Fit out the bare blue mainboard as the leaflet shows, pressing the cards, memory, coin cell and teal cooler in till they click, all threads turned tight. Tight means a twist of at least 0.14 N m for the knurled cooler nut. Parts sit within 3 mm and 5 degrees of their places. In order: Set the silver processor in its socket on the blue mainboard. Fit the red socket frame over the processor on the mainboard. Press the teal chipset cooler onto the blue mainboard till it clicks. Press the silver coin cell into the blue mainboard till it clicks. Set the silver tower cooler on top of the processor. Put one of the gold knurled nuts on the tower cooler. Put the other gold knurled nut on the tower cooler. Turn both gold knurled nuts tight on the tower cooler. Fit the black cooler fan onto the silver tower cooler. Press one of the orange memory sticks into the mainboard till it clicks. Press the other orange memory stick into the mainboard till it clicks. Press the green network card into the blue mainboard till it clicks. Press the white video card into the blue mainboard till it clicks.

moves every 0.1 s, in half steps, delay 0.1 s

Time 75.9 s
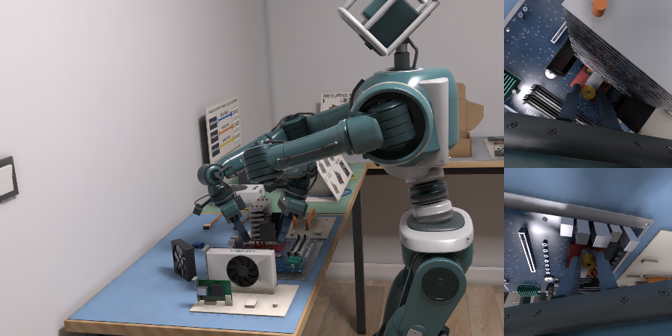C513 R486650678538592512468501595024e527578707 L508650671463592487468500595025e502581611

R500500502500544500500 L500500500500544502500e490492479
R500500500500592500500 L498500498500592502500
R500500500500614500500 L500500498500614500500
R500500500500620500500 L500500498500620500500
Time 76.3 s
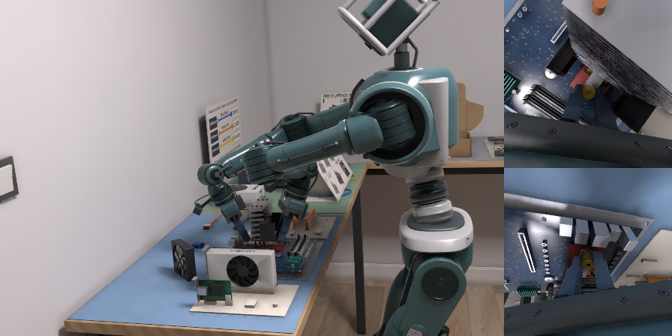C513 R486650678540592498506500600018e529579714 L508650671460592502505500600019e499576603

R500500500502620500500e536508587 L500500498500622498500
R498500500502612500500 L502498498500614500500
R498500500500570500500 L502498498500572500500
R500500500500520500510 L502498498500520500510
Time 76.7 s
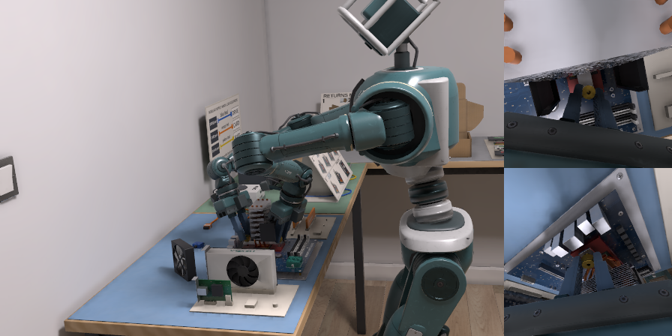C513 R486650678528592472571500570018e535581727 L507650671472592528571500570019e495569593

R500500500500458500506 L500498498498458500506
R500500500500408500500 L500500500498410500500
R500500500500384500500 L500502502500386500500
R502500500500380500500 L500500500500380502500
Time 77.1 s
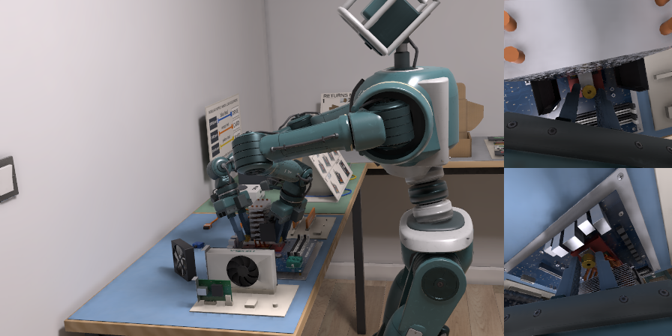C513 R486650678535592482546500589024e531580718 L508650671465592517547501588025e497574600

R502500500500382500500 L498500500500380502500
R500500500500390500500 L500500500500390502500
R498500500500428500500 L500500500500430500500
hold
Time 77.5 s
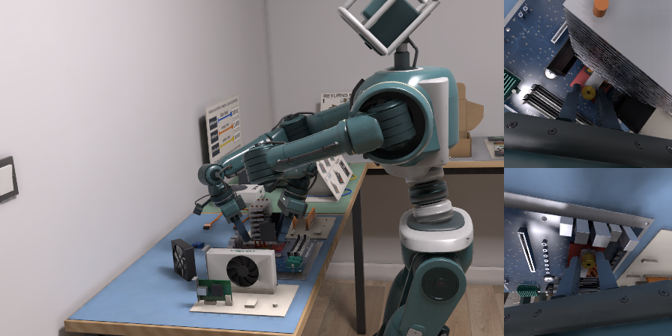C513 R486650678539592509475501597024e528578708 L507650671461592490475500597025e502581609

R500500500 L500500498500496500500
hold
hold
R500500500500548500491 L498500500500550500491
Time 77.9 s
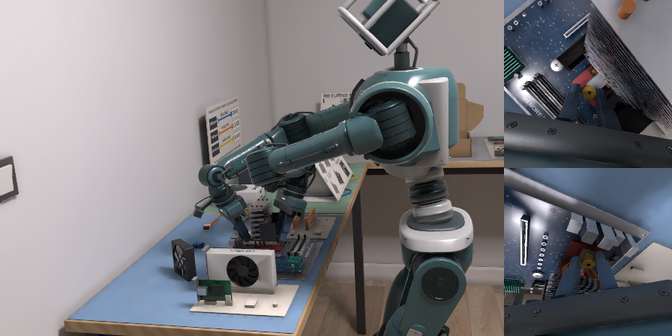C513 R486650678537592514463501593024e527577707 L508649671463592485463500593025e503582610

R500500500500596500500 L500500500500596500500
R500500502500618500500 L500500498500618500500
R500500500500618500500 L502500498500618500500
R500500500500618500500 L502500498500618500500
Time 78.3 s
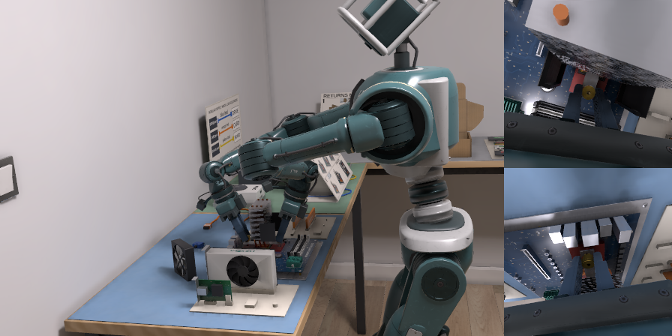C513 R486650678538592489528500596019e529579714 L507650671462592511528500596019e498576603

R498500500500610500496 L502500498500610500500
R498500500500570498500 L502498498498572500500
R500500500500520498510 L502498498498520500510
R500500500500458500506 L502500498498458500506
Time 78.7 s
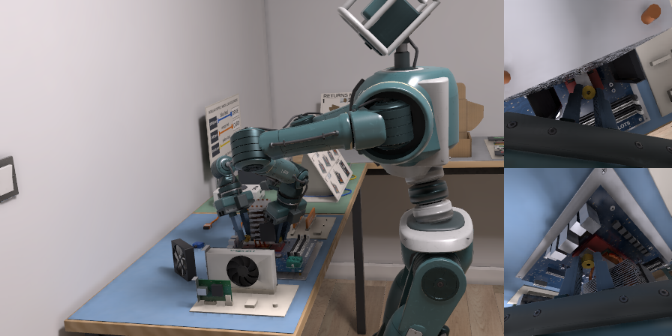C513 R486650678525592469578500562023e537582729 L507650671475592530578501562019e494567592

R500500500500408502500 L500500498498408500500
R500500498500384500500 L498500500500384500500
R500500500500382500500 L498500500500382500500
R502500500500380500500 L500500502500380502500
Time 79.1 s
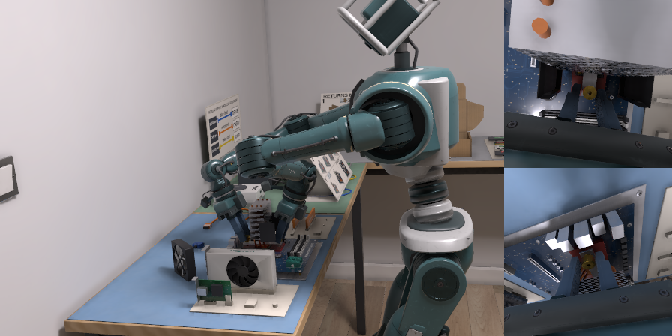C513 R486650678539592493516501599025e529580713 L507650671461592506516500599025e498576603

R500498500500388500500 L502500502500388502500e532546555
R500500500500428500500 L502500500500430502500
R500500500500480500490 L500500498500482500491
R500500502500544500500 L498500500500544500500
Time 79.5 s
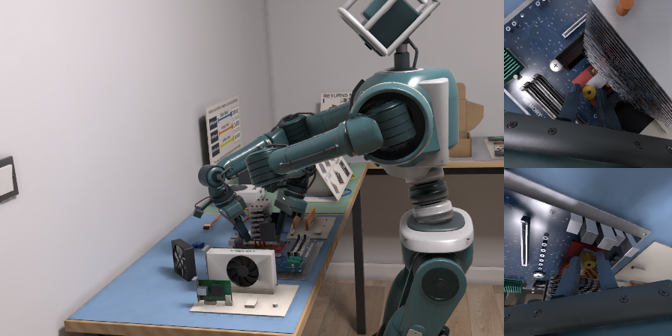C513 R486650678537592514465501594024e527578707 L508649671463592486465500594021e503582610

R500500500500592500500 L498500500500592500500
R500500500500614500500 L500500498500614500500
R500500500500620500500e525506576 L500500498500620500500
R500500500500620500500 L500500498500620500496
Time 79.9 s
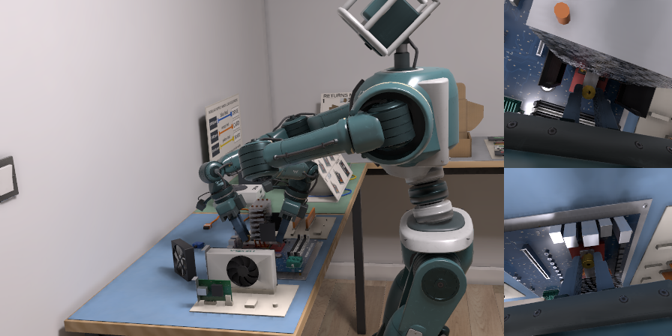C513 R486650678537592485537500593019e531580718 L507650671463592515537500593019e497574600

R500500500500612500500 L502500498500612500500
R500500500500572498500 L502498498498570500500
R500500500500520498510 L502498498498520500510
R500500500500456500506 L502500498498458500506
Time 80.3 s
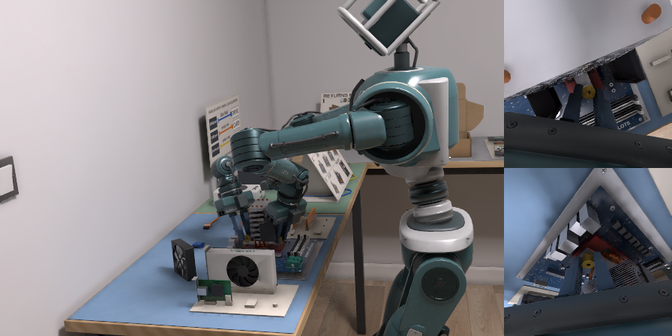C513 R486650678525592469578500562021e536581729 L507650671475592530578501562020e494567592

R500500500500408500500 L500500498500410500500
R500500498500386500500 L498500502500386500500
R500500500500382500500 L498500500500380500500
R502500500500380500500 L500500500500380500500
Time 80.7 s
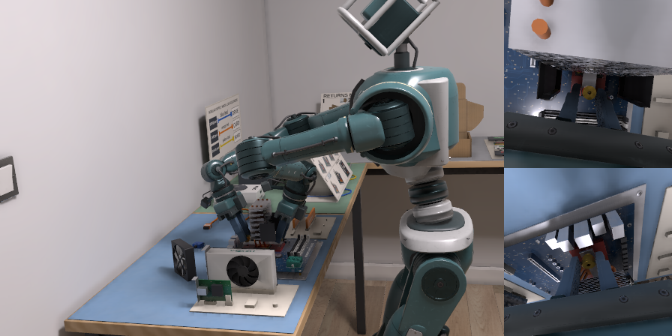C513 R486650678539592493516500599025e529579713 L507650671461592506515500599025e498576603

R502500500500390500500 L500500500500390502500
R500500500500428500500 L500500500498430502500
R498500502500480500490 L500500500500482500491
R500500500500544500500 L500500500500544500500e487490475
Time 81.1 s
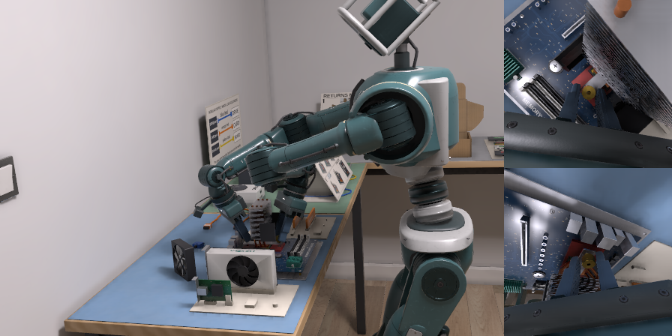C513 R486650678538592514465500594022e527577707 L508649671463592486465500594025e503581610

R500500500500592500500 L500500498500592500500
R500500500500614500500 L500500498500614500500
R500500500500620500500 L502500498500618500500
R500500500500620500500 L502500498500620500500
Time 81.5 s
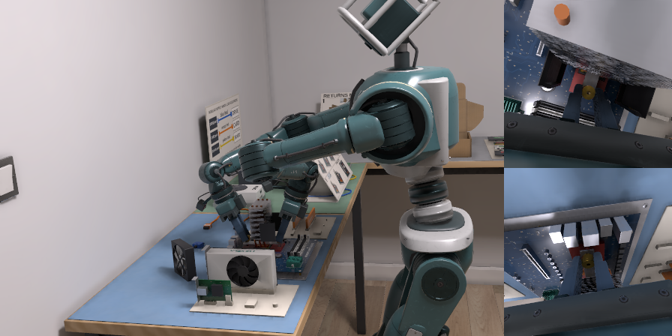C513 R486650678537592485537500593019e531580718 L507650671463592515537500593019e497574599

R498500500500612500500 L502500498498612500500
R498500500500572500500 L502498498498572500500
R498500500500520500510 L502498498500520500510
R500500500500458500506 L502500498500458500506
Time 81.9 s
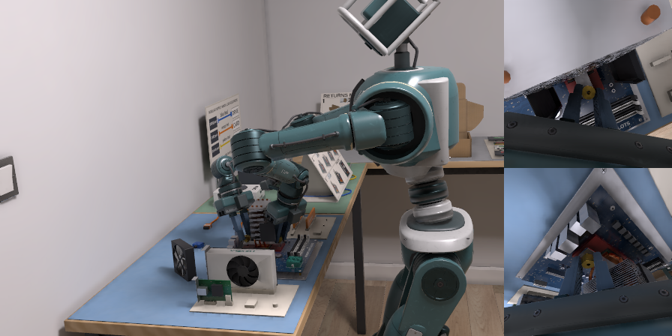C513 R486650678525592469578500562023e537581729 L507650671475592530578501563019e494568592

R502500500500408500500 L500500498498410500500
R502500498500386500500 L500500500498386500500
R500500500500382500500 L500500500500382500500
R500500500500380500500 L500500500500380500500
